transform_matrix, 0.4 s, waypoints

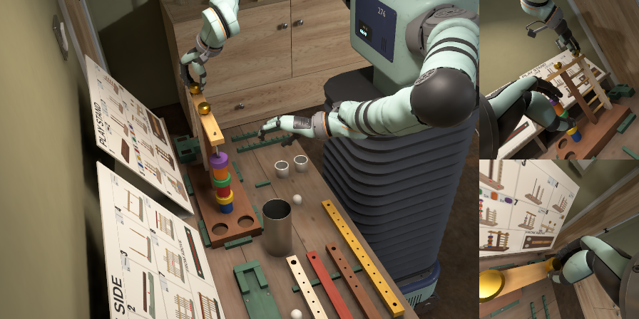R 548 -49 307, -1 1 -100, 61 -80 -1, 18, tips 13 24 104, 18 56 105, 3 54 105. L 411 131 220, 43 -44 -79, -81 22 -55, 46, tips 13 -10 104, 18 -69 105, 3 -69 105. Base. Camera 691 941 882, -18 -75 -64, -95 30 -9
right matrix: 0.795 0.606 -0.009 0.548 0.606 -0.795 0.009 -0.049 -0.002 -0.013 -1.000 0.307; gripper: 0.018; thumb: 0.013 0.024 0.104; index: 0.018 0.056 0.105; middle: 0.003 0.054 0.105
left matrix: -0.413 -0.805 0.425 0.411 -0.873 0.216 -0.438 0.131 0.261 -0.552 -0.792 0.220; gripper: 0.046; thumb: 0.013 -0.010 0.104; index: 0.018 -0.069 0.105; middle: 0.003 -0.069 0.105
base: 0.000 0.000 0.000

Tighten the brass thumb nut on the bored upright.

right matrix: 0.505 0.863 -0.014 0.548 0.863 -0.505 0.002 -0.048 -0.005 -0.013 -1.000 0.309; gripper: 0.022; thumb: 0.013 0.023 0.104; index: 0.018 0.059 0.105; middle: 0.003 0.056 0.105
left matrix: -0.413 -0.805 0.425 0.410 -0.873 0.216 -0.438 0.131 0.260 -0.552 -0.792 0.220; gripper: 0.047
